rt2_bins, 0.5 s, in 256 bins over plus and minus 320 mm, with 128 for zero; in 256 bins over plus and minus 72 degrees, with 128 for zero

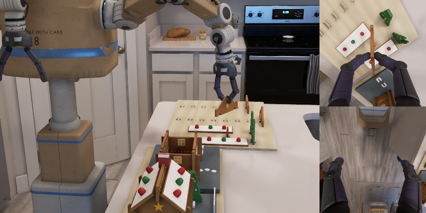R 348 7 290, 0 0 -100, 0 100 0, 126, tips 0 -74 146, 0 74 147. L 94 652 154, -12 8 -99, 60 80 0, 2, tips 0 9 146, 0 -9 146. Base. Camera 1588 616 604, -94 -13 -30, -13 99 -2

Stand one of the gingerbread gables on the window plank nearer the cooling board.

0 128 128 128 128 128 128 0 128 128 128 128 128 128 185 97 137 127 129 76 255 128 128 128 128 128 128 128 128 128
